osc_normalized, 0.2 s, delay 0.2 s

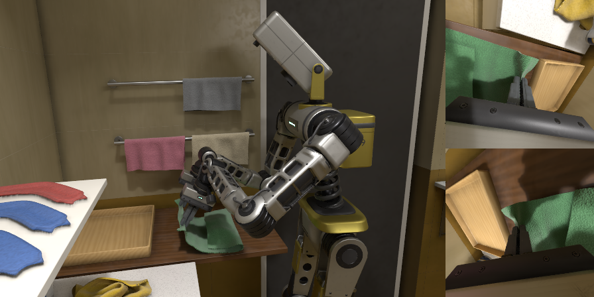R 497 -146 93, 49 6 -87, -86 -11 -49, 3. L 477 24 95, 50 6 -87, 86 11 50, 3. Base. Camera 380 1007 571, -4 -97 -23, -100 5 -3

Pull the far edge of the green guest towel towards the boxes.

[0.000, 0.000, 0.000, 0.000, 0.000, 0.000, 0.99, 0.000, 0.000, 0.000, 0.000, 0.000, 0.000, 0.99, -0.143, 0.000, -0.009]
